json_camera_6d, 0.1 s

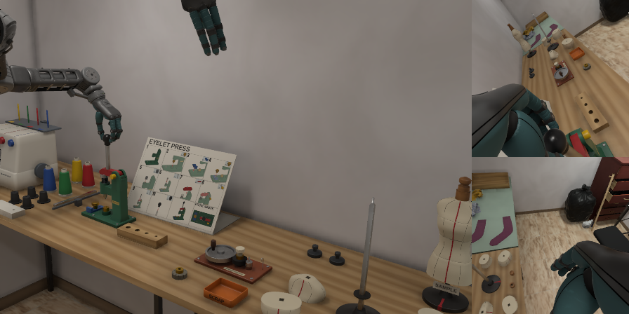R -52 -257 1065, 19 73 66, 34 58 -74, 96, tips 15 -12 123, 21 106 124, 4 106 125, -13 107 122. L -459 -70 1828, -4 96 29, -89 -17 43, 28, tips 15 -24 125, 24 -68 126, 6 -66 125, -10 -43 56. Base. Camera 784, 3 -96 -28
{"right": {"position": [-0.052, -0.257, 1.065], "rotation": [0.922, -0.363, 0.136, 0.337, 0.578, -0.743], "gripper": 0.096, "thumb": [0.015, -0.012, 0.123], "index": [0.021, 0.106, 0.124], "middle": [0.004, 0.106, 0.125], "ring": [-0.013, 0.107, 0.122]}, "left": {"position": [-0.459, -0.070, 1.828], "rotation": [-0.460, 0.235, -0.857, -0.887, -0.169, 0.430], "gripper": 0.028, "thumb": [0.015, -0.024, 0.125], "index": [0.024, -0.068, 0.126], "middle": [0.006, -0.066, 0.125], "ring": [-0.010, -0.043, 0.056]}, "base": [0.000, 0.000, 0.000]}

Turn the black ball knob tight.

{"right": {"position": [-0.052, -0.256, 1.065], "rotation": [0.922, -0.362, 0.137, 0.337, 0.578, -0.743], "gripper": 0.096, "thumb": [0.015, -0.012, 0.123], "index": [0.021, 0.106, 0.124], "middle": [0.004, 0.106, 0.125], "ring": [-0.013, 0.107, 0.122]}, "left": {"position": [-0.461, -0.071, 1.827], "rotation": [0.016, 0.281, -0.960, -0.999, -0.037, -0.028], "gripper": 0.038, "thumb": [0.016, -0.019, 0.125], "index": [0.023, -0.074, 0.126], "middle": [0.006, -0.072, 0.125], "ring": [-0.010, -0.042, 0.058]}, "base": [0.000, 0.000, 0.000]}
